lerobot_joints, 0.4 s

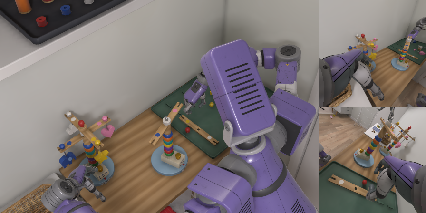R joints 116 73 -102 109 117 -55 -52, 431 -236 128, 0 0 -100, 24 97 0, 23, tips 16 20 106, 17 74 107, 7 43 74, -10 40 66. L joints 99 86 -64 98 127 -73 -9, 423 323 267, -25 -43 -87, -87 50 0, 96, tips 15 12 123, 21 -106 124, 4 -106 125, -13 -107 122. Torso joints 459. Base. Camera -219 681 1344, 47 -50 -72, -77 -63 -6
{"right_j1.pos": 116.1, "right_j2.pos": 73.4, "right_j3.pos": -102.0, "right_j4.pos": 108.9, "right_j5.pos": 116.8, "right_j6.pos": -55.1, "right_j7.pos": -51.9, "right_grip.pos": 24, "right_thumb_x.pos": 15.9, "right_thumb_y.pos": 20.4, "right_thumb_z.pos": 106.3, "right_index_x.pos": 16.5, "right_index_y.pos": 73.9, "right_index_z.pos": 107.1, "right_middle_x.pos": 6.6, "right_middle_y.pos": 43.4, "right_middle_z.pos": 74.2, "right_ring_x.pos": -9.9, "right_ring_y.pos": 40.2, "right_ring_z.pos": 66.1, "left_j1.pos": 99.1, "left_j2.pos": 85.8, "left_j3.pos": -64.1, "left_j4.pos": 98.2, "left_j5.pos": 126.8, "left_j6.pos": -72.9, "left_j7.pos": -9.1, "left_grip.pos": 100, "left_thumb_x.pos": 15.1, "left_thumb_y.pos": 12.0, "left_thumb_z.pos": 123.1, "left_index_x.pos": 21.1, "left_index_y.pos": -105.7, "left_index_z.pos": 124.2, "left_middle_x.pos": 4.0, "left_middle_y.pos": -106.2, "left_middle_z.pos": 125.3, "left_ring_x.pos": -12.5, "left_ring_y.pos": -106.9, "left_ring_z.pos": 121.5, "t1.pos": 459.3, "forward.pos": 0.0, "left.pos": 0.0, "turn_left.pos": 0.0}

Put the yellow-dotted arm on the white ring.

{"right_j1.pos": 109.9, "right_j2.pos": 73.0, "right_j3.pos": -102.8, "right_j4.pos": 107.7, "right_j5.pos": 117.1, "right_j6.pos": -52.6, "right_j7.pos": -60.4, "right_grip.pos": 25, "right_thumb_x.pos": 15.9, "right_thumb_y.pos": 20.2, "right_thumb_z.pos": 106.3, "right_index_x.pos": 16.4, "right_index_y.pos": 74.0, "right_index_z.pos": 106.7, "right_middle_x.pos": 6.8, "right_middle_y.pos": 43.5, "right_middle_z.pos": 74.4, "right_ring_x.pos": -9.9, "right_ring_y.pos": 40.5, "right_ring_z.pos": 66.6, "left_j1.pos": 99.1, "left_j2.pos": 85.8, "left_j3.pos": -64.1, "left_j4.pos": 98.2, "left_j5.pos": 126.8, "left_j6.pos": -72.9, "left_j7.pos": -9.1, "left_grip.pos": 100, "left_thumb_x.pos": 15.1, "left_thumb_y.pos": 12.0, "left_thumb_z.pos": 123.1, "left_index_x.pos": 21.1, "left_index_y.pos": -105.7, "left_index_z.pos": 124.2, "left_middle_x.pos": 4.0, "left_middle_y.pos": -106.2, "left_middle_z.pos": 125.3, "left_ring_x.pos": -12.5, "left_ring_y.pos": -106.9, "left_ring_z.pos": 121.5, "t1.pos": 459.4, "forward.pos": -0.1, "left.pos": 0.0, "turn_left.pos": 0.0}
